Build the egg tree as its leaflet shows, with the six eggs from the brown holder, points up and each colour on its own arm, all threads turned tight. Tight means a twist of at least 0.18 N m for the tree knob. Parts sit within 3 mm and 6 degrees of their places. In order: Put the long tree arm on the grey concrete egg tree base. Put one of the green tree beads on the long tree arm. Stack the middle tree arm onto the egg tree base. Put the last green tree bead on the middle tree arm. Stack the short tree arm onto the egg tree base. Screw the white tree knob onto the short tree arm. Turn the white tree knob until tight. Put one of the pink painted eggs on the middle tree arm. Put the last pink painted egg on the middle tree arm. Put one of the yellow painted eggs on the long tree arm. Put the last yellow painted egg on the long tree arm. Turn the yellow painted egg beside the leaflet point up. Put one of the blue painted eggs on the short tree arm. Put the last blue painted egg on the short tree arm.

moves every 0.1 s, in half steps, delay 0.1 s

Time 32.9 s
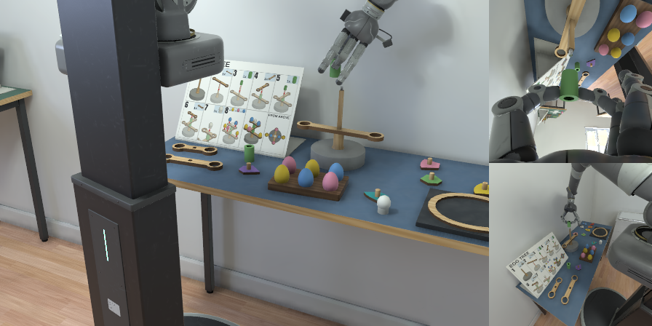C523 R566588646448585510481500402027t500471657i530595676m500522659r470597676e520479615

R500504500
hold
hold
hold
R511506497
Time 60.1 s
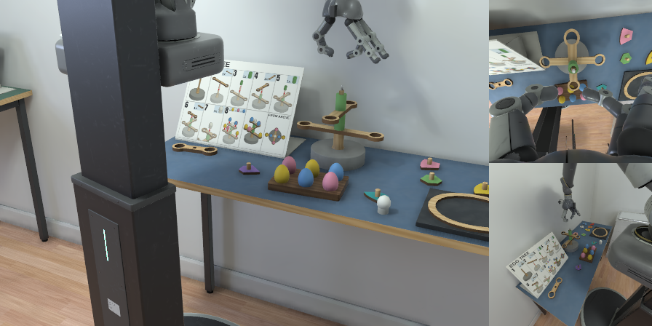C523 R568579646501600500581499442040t500467657i530624658m500531660r470623659e490458620

R405490521499526502500
R399528522497528501500r500504496
R405548521497528501500r500503497
R408560518499530502500
R412564516502532501500
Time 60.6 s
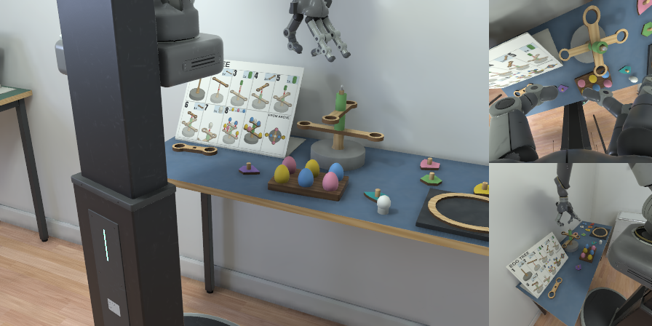C523 R543581652501600499563499422041t500467657i530624657m500531660r470621660e472452620

R414566517500530500500
R413564519500530500500r500503497
R414564517500532500500
R414564517502532501500
R414566517502532501500r500503497
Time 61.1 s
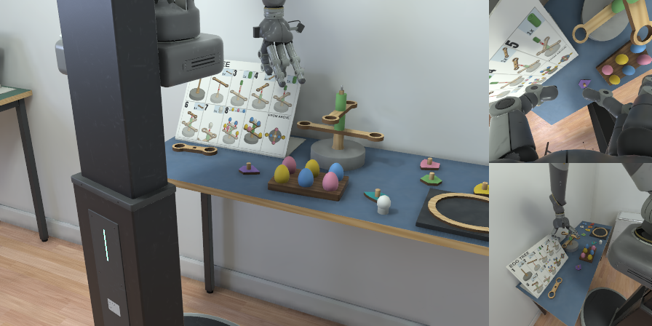C523 R519600656500600499536499407041t500467657i530624657m500531660r470620661e458458627

R412566516500532500500
R414564517500530500500r500503497
R411564518502530501500r500503497
R414564517503530499500r500506494
R414564517501528498500
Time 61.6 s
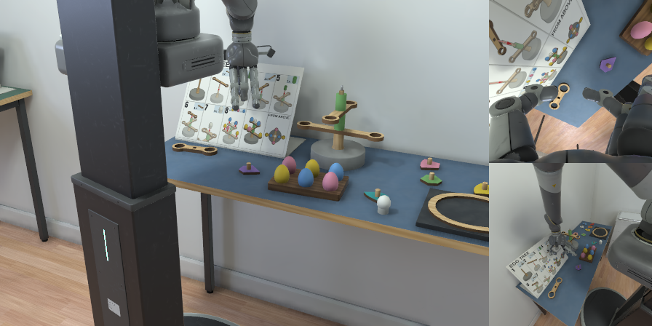C523 R495618662500600500506500400041t500467657i530624657m500531660r470618663e444469634

R414564517500526500500
R414566517502526501500e438554513
R414566517502524501500e436554507
R414564517502522501500
R417564516500520500500
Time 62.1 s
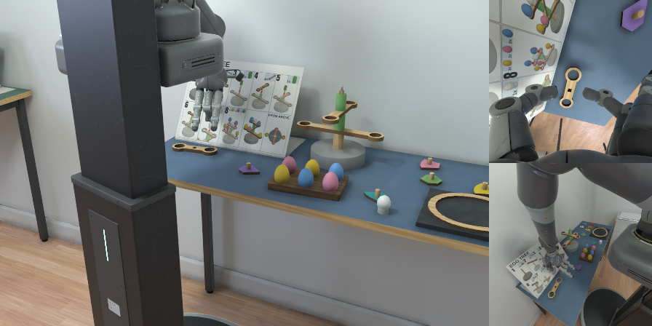C523 R471636666500600500481500402041t500467657i530624657m500531660r470619662e426483638

R421564517500518500500
R432560514502514501500
R447554509502510501500
R471542505
R492528502
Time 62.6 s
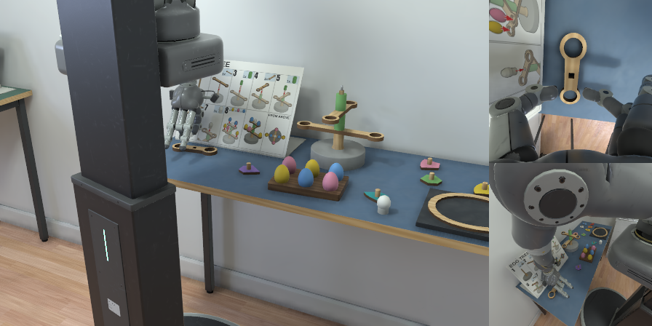C523 R453653670500600499467499405041t500467657i530624657m500531660r470619662e413498638

R499514502502500501500
hold
hold
hold
hold
R501516498
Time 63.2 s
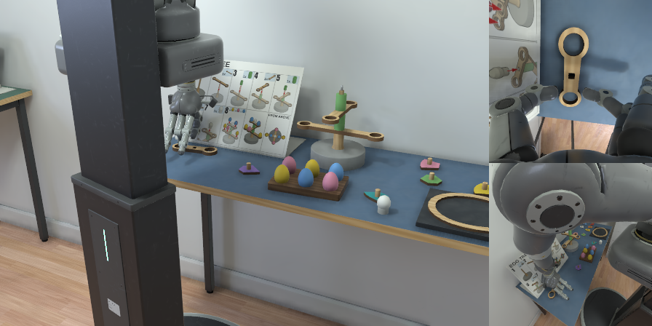C523 R452655670500600500467500405041t500467657i530624657m500531660r470619662e413501639

R499530497
R499536497r500503497
R498534499
R499520497r500503497
hold
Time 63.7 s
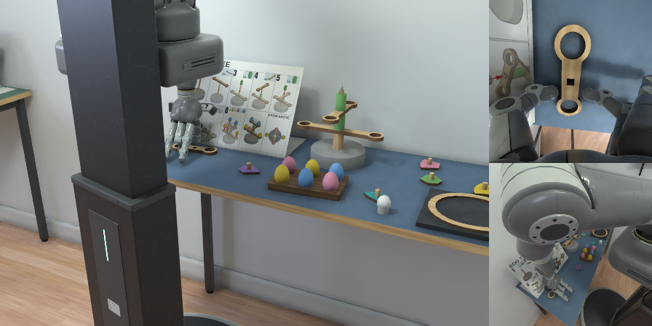C523 R452663670500600500467500406041t500467657i530624657m500531660r470618663e414507641

R500502500501500498500r500505496
R500502500r500506495
Rr500506494
Rt500505501m500496501r500505495
Rt500512501m500489501r500503497
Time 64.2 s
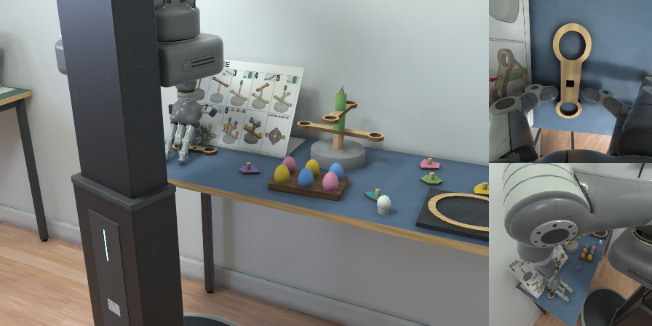C523 R452663670500600500467500406041t500467657i530624657m500531659r470622659e414508641

Rt500504499i500498501m500495499r500502498
Rt500506497i500494505m500490496r500498501
Rt500508496i500493506m500487493r500494505
Ri500492506m500488495r500492506
Rt500508497i500492506r500491507
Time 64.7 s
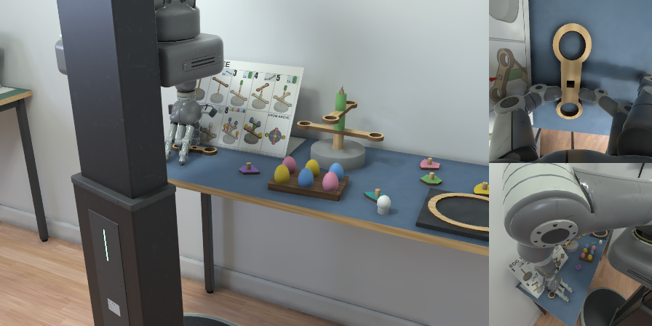C523 R452663670500600500467500406025t500474657i530620661m500523658r470619662e414508641

Rt500508497i500492506m500488496r500492506
Rt500509497i500492505r500493505
R501500503i500492505m500487495r500493505
R501484503i500492505
R504464505i500492505m500486494
